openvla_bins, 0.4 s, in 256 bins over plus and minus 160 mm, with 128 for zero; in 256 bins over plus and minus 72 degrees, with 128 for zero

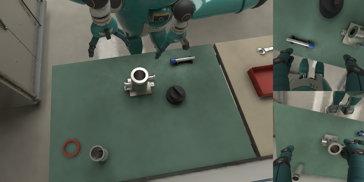R -106 -168 692, 1 39 92, 92 -36 15, 126, tips 0 -75 146, 12 74 147, -12 74 147. L 165 -187 830, 1 39 92, -92 36 -15, 126, tips 0 75 145, 12 -74 147, -12 -74 147. Base. Camera 833, -1 -39 -92

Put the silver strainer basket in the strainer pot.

128 128 128 128 128 128 255 128 128 128 128 128 128 128 128 128 128 128 128 128 128 128 255 128 128 128 128 128 128 128 128 128 180 91 130
